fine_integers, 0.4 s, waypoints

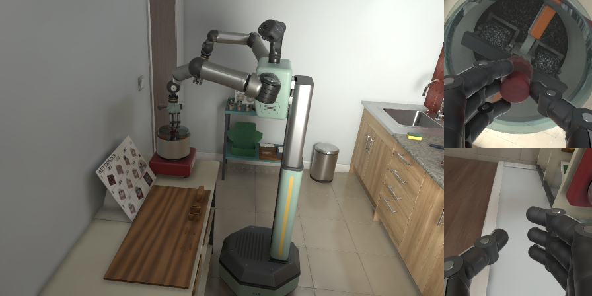R 554 -395 466, 27 9 -96, -28 96 1, 19, tips 0 -19 145, 23 17 147, 0 18 147, -23 17 146. L 604 -1 285, 0 5 -100, 50 -87 -4, 26, tips 0 20 145, 23 -14 145, 0 -24 148, -23 -14 145. Base. Camera 55 1762 1016, 13 -90 -43, -99 -16 5
55399,-39473,46623,-4007,28334,712,1918,0,-1929,14500,2303,1730,14652,0,1760,14651,-2303,1742,14629,60412,-107,28465,-29904,-7933,-209,2559,0,1964,14516,2303,-1390,14533,0,-2365,14781,-2303,-1366,14496,0,0,0

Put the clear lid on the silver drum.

55410,-39456,46624,-4007,28332,712,1949,0,-1944,14496,2303,1719,14657,0,1789,14660,-2303,1737,14617,60509,-39,28194,-30018,-7956,200,2453,0,2002,14517,2303,-1451,14532,0,-2420,14832,-2303,-1466,14595,6,-10,-4
